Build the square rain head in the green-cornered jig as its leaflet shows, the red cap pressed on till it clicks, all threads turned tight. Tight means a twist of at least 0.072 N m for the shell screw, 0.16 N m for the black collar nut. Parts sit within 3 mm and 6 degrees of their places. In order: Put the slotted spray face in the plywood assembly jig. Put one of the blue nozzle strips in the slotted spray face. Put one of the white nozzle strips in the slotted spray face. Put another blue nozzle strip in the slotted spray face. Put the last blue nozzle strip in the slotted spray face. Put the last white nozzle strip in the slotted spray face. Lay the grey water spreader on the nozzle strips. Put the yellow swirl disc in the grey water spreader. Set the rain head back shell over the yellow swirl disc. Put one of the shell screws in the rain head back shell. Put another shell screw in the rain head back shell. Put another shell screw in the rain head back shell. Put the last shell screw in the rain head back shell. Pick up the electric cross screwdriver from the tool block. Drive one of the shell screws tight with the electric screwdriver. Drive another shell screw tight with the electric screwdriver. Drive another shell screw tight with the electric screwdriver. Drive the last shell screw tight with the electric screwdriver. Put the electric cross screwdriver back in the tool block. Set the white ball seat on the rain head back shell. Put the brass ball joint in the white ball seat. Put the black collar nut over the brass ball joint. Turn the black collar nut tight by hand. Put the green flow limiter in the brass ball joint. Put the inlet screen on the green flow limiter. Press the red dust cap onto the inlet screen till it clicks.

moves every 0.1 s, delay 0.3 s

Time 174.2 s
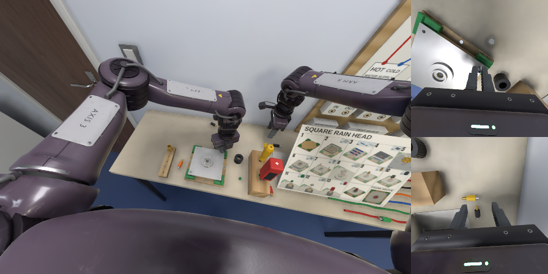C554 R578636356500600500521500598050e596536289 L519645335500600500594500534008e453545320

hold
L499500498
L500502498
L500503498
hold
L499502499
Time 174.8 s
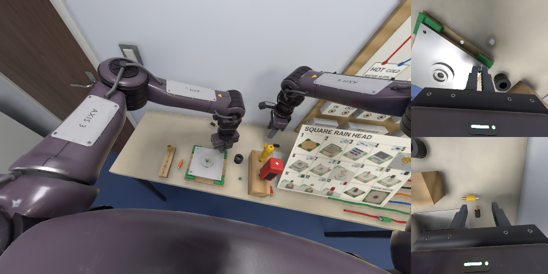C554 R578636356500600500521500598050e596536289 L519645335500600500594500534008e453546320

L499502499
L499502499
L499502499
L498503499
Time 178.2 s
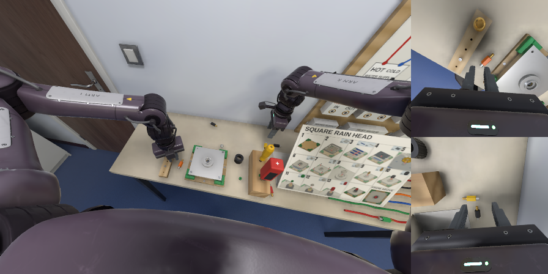C554 R578636357500600500521500598050e596536290 L458640320501600500594499534018e393541301

L495516498
L500511499
hold
hold
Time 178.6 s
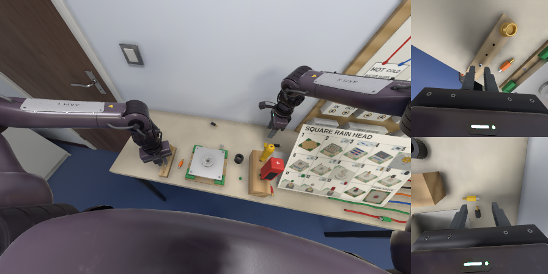C554 R579636357500600500521500598050e596536290 L450645318500600500594500534018e388543296

hold
hold
hold
hold
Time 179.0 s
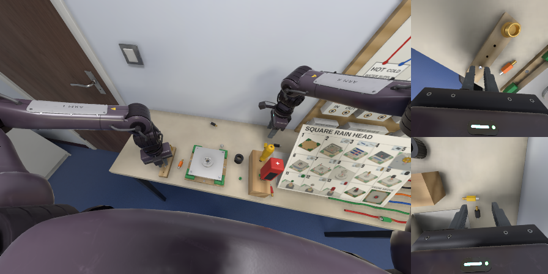C554 R578636357500600500521500598050e596536290 L450646318500600500594500534018e388543296

L502499499
hold
L501500499
L500500499
hold
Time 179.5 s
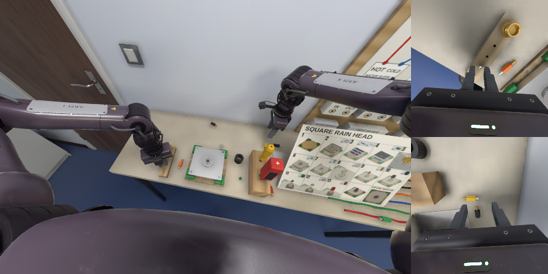C554 R578636357500600500521500598050e596536290 L451646318500600500594500534018e389543296

L500502499
L501508499
L501511499e504509505
L500511499e502511503
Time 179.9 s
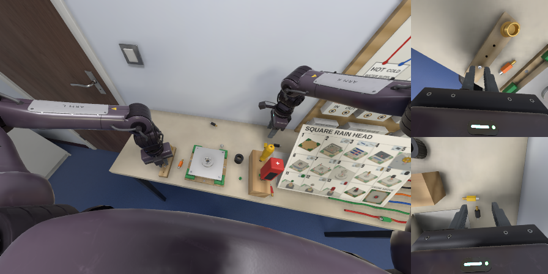C554 R578636357500600500521500598050e596536290 L451646318500600500594500534018e389544296

L500507499e501509502
Le501503501
L500500499
hold
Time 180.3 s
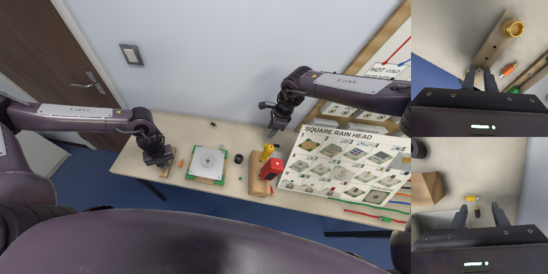C554 R578636357500600500521500598050e596536290 L451652318500600500594500534018e389548297

hold
L500499499500500500482
hold
hold
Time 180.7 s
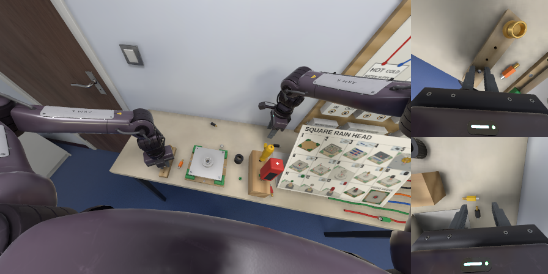C554 R578636357500600500521500598050e596537290 L451652318500600500594500534018e389548297

hold
hold
hold
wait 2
L500494499
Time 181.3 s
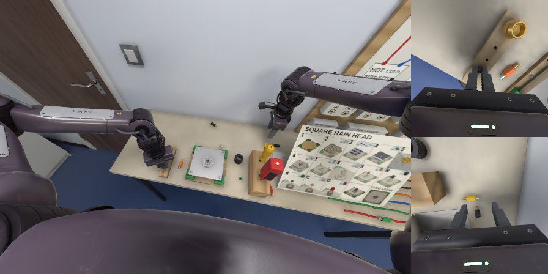C554 R578636357500600500521500598050e596537290 L451652318500600500594500534008e389548297

L500483499
L509478504
L525481514
L537485522
L544488526
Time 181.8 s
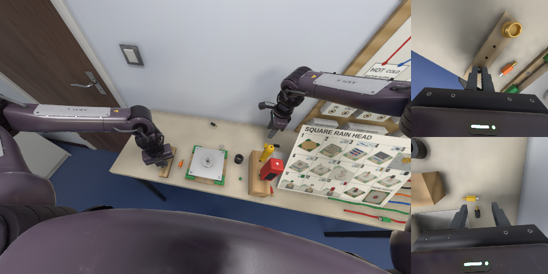C554 R579636357500600500521500598050e596537290 L452646319501600500594499534008e389546297

L545491526
L543492524e544495525
L538493522e539494519
L533494520
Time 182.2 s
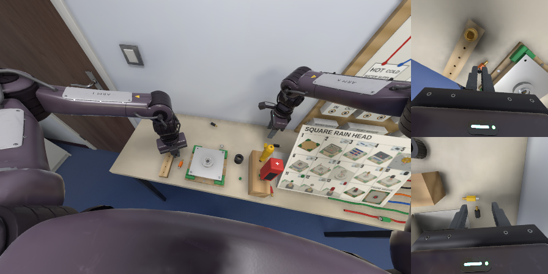C554 R578637357500600500521501598050e596537289 L470641330500600500594500534008e405543310

L527499516
L520505512
L512510507
L504513502
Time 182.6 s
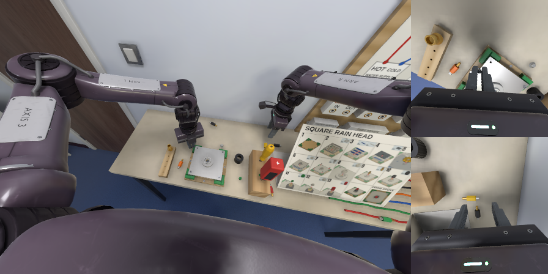C554 R578635357500600500521500598050e596536289 L485639340500600500594500534008e420541317

L500511499
L499505499
hold
hold
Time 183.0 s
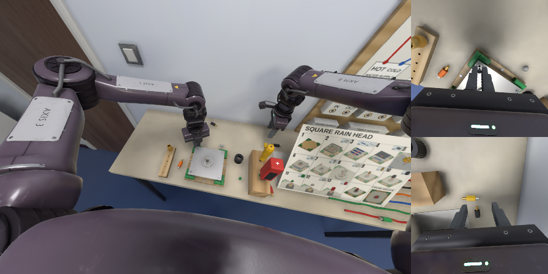C554 R578636356500600500521500598050e596536289 L488644341500600500594500534008e424544318

hold
hold
hold
L498499498
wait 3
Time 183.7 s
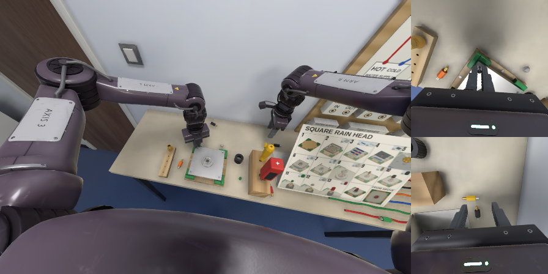C554 R578636356500600500521500598050e596536289 L488644342500600500594500534008e424544318

L500501499
L501503499
L501504499
L500503499
L499502499
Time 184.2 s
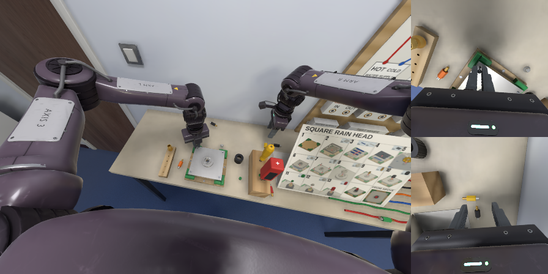C554 R578636356500600500521500598050e596536289 L488644341500600500594500534008e424545318

L499501499
L500501499
L500502499
L500503499
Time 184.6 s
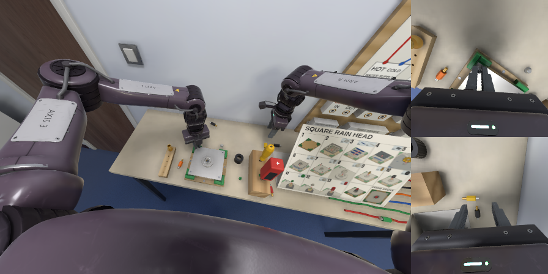C554 R578636356500600500521500598050e596536289 L488646341500600500594500534008e425546318

L499502499
L499501499
hold
hold
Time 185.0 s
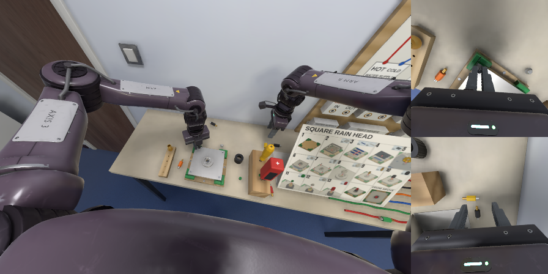C554 R578636356500600500521500598050e596536289 L488647341500600500594500534008e425546318

L499499498500500500510
L499499498500500500508
hold
L500499499
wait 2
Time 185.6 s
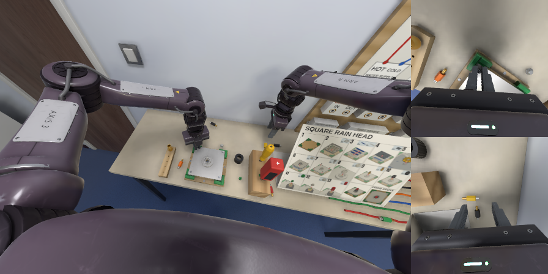C554 R578636356500600500521500598050e596536289 L488647341500600500594500534008e425546318

R499498499500501500500 L499498499
R497492497500507500500 L499490499
R495485496501514499500 L499479499
R493481494500517499500 L500471499
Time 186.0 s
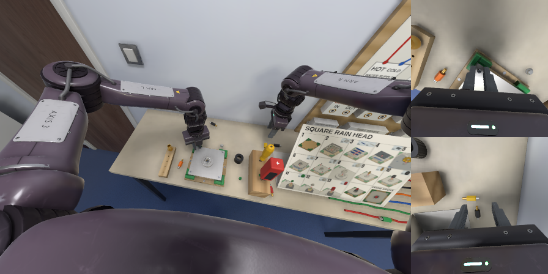C554 R578636356500600500521500598050e596536289 L488647341500600500594500534016e425546318

R490478493500517500500 L500469498e500478498
R488475492500517500500 L499471499e504475498
R487473491500517500500 L499476499e503482498
R486473491500517500500 L499487499e502492499
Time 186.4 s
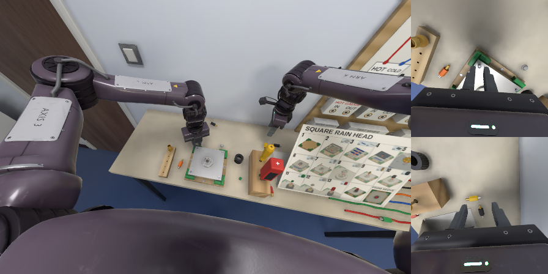C554 R576629355500600500541500591050e598533287 L488638341500600500594500534016e423540317

R486473491500517500500e495484498 L499496499
R487476492500517500500e492480498
R488478492500517500500e492483499
R489482493500517500500e494490500
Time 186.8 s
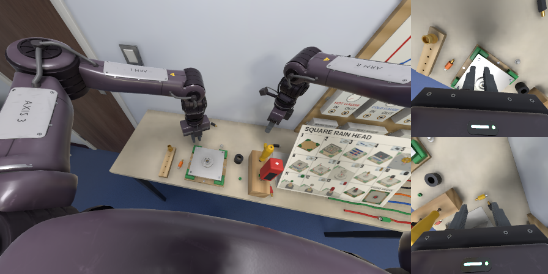C554 R570618352500600500563500578050e598528285 L488631341500600500594500534016e423535317

R491487494500516500500e495492500
R496493495499509500500
R499497498
R499500499500500500500
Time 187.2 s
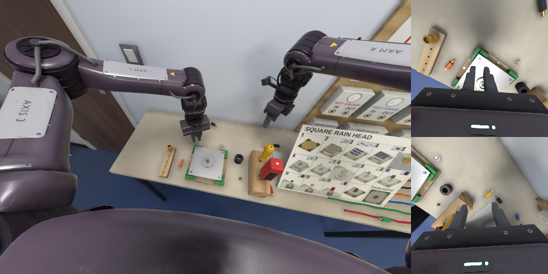C554 R565610349500600501581499559050e597522283 L488630341500600500594500534016e423535317

hold
R500499498
R500499498
B499495504
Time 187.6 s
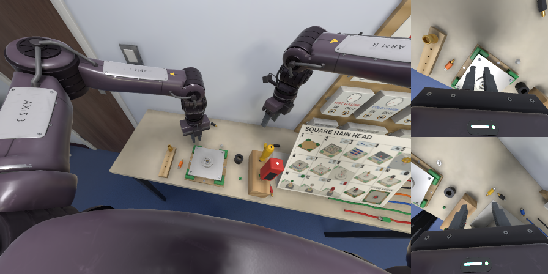C554 R565609349500600500584500554050e597521283 L488631341500600500594500534016e423535316

B497486512
B496477520
B495468527
B493460534
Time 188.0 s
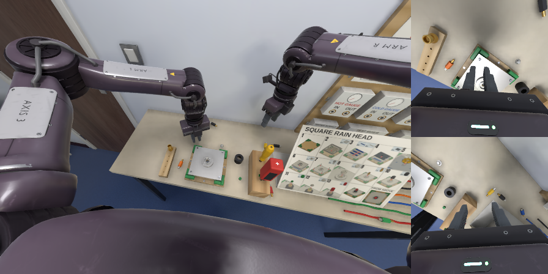C554 R565609349501600500584499555050e598521283 L488631341500600500594500534016e425535316

B492453540
B492447545
B491443549
B491440552
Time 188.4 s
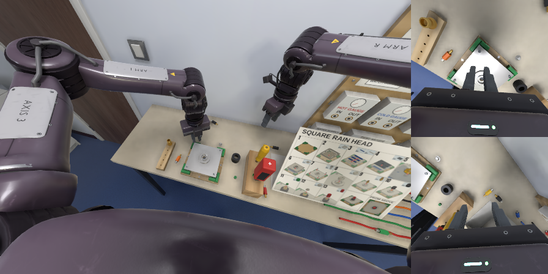C554 R565609349501600500584500555050e597521283 L488631341500600500594500534016e424535316

B491439553
B491439552
B491441550
B492445548
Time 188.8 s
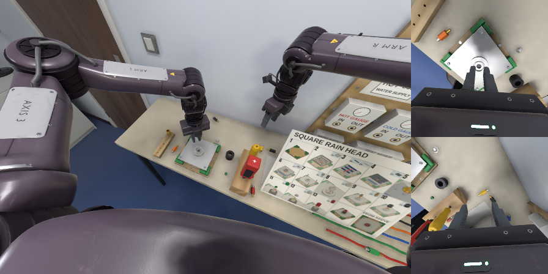C554 R565609349501600500584500555050e597521284 L488631342500600500594500534016e423535317

B492450544
B492456538
B494463532
B495471525
